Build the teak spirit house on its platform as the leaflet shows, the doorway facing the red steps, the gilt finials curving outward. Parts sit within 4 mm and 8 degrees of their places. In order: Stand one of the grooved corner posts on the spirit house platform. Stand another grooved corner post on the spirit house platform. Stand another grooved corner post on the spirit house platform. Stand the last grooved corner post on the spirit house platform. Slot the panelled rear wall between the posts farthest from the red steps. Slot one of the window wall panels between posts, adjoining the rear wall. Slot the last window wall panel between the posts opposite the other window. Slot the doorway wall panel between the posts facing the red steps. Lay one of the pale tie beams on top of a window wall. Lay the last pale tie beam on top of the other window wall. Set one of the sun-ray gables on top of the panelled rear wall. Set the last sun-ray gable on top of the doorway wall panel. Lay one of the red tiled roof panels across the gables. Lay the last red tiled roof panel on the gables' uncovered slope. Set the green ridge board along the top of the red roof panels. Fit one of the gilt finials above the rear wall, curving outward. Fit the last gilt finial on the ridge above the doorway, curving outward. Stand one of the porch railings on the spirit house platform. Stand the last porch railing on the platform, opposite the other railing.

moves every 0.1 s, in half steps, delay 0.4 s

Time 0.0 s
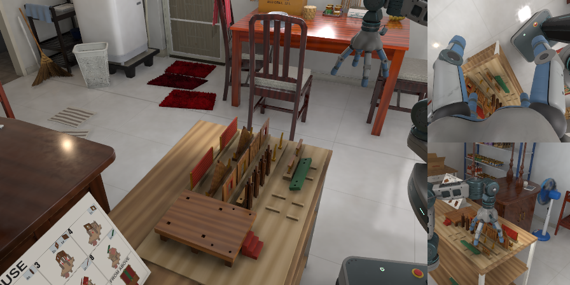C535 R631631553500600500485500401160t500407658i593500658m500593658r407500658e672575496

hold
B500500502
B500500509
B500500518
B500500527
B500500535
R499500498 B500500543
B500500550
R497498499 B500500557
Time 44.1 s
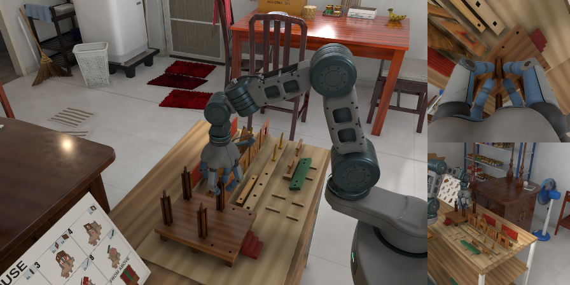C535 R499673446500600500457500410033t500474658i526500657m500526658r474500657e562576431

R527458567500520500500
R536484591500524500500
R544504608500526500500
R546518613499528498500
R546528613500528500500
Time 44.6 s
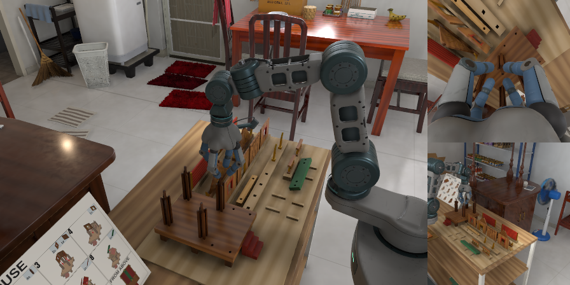C535 R500658450500600500452500412033t500474658i526500657m500526658r474500657e568574431

R545532611500528500500
R546534609502530499500
R545536609502530499500
R544538608502530499500
R545540609501530502500
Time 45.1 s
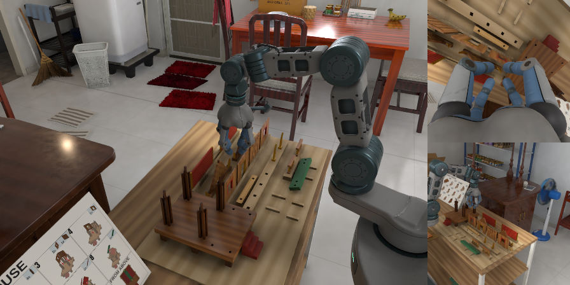C535 R512659478500600500432500427033t500474658i526500657m500526658r474500657e571575442

R546542607501530502500
R542546600502528499500
R536550587502524499500
R525552563503518501500
R516552539503510501500
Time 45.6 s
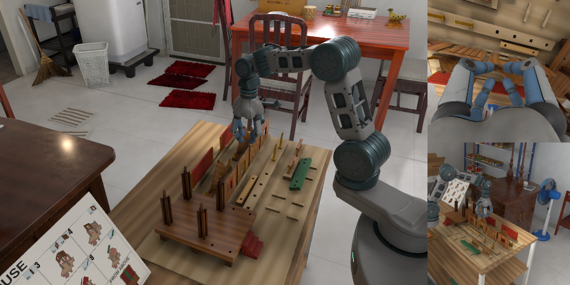C535 R524669507500600499414500448033t500474658i526500657m500526658r474500657e571580458

R505552515
R499552503
R499546498
R499538498
R499522498
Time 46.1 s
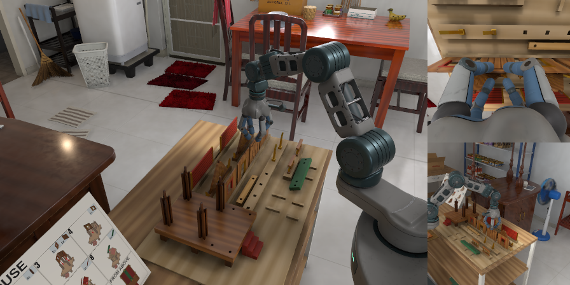C535 R533682527500600499406500466033t500474658i526500657m500526658r474500657e571589473

R500508500
hold
hold
Rt500505500i496500500m500495500r505500500
hold
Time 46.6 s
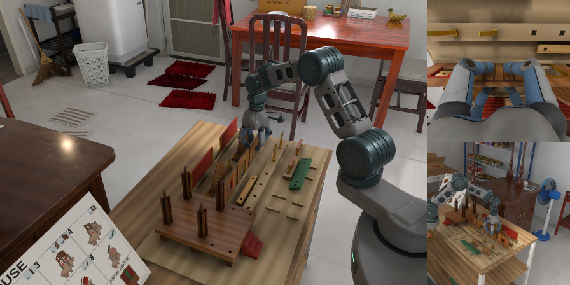C535 R533694528500600500406500466033t500474658i526500657m500526658r474500657e568592476

Rt500505500i496500500m500495500r505500500
Rt500505500i496500500m500495500r505500500
Rt500505500i496500500m500495500r505500500
Rt500505500i496500500m500495500r505500500
Rt500505500i495500500m500494500r505500500
Rt500505500i495500500m500494500r505500500
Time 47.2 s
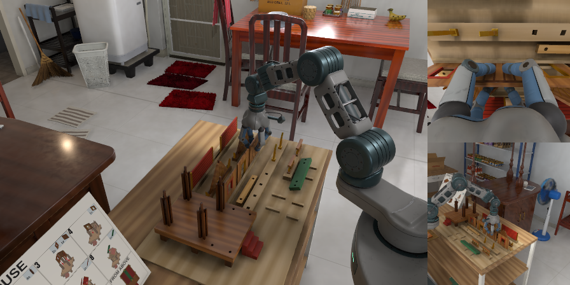C535 R533694528500600500406500466024t500478658i522500657m500522658r478500657e568592476

Rt500500499i495500500m500499500r501500500
Rt500504498i497500498m500495497r504500498
Rt500509495i489500494m500486492r513500493
Rt500515493i482500489m500478488r521500488
R500496500t500515491i479500487m500477486r523500486
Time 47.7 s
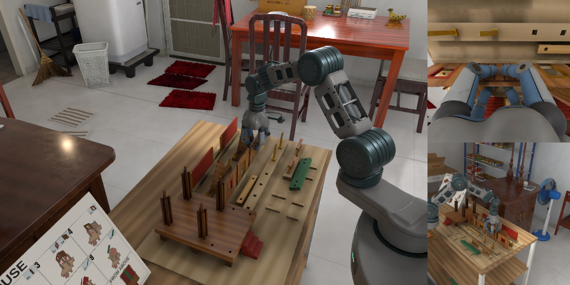C535 R533693528500600500406500466011t500485658i516500658m500515659r484500658e568592476

R500482500t500515492i480500488m500478487
R499464498500502500500t500514492r521500487
R493448499500508500500
R482436495500514500500
R461426478498518501500
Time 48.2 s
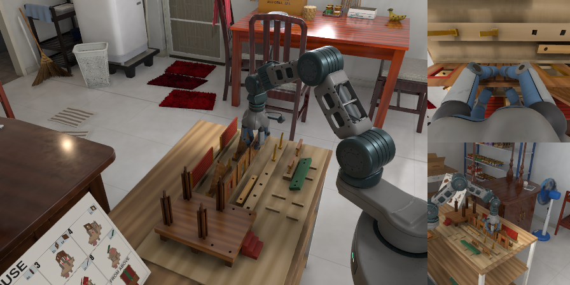C535 R533693528500600500406500466007t500487657i514500656m500513657r486500657e569592476

R441420459498522501500
R429424438499516498500
R428432426499510498500
R431436419500504500500
R435438418
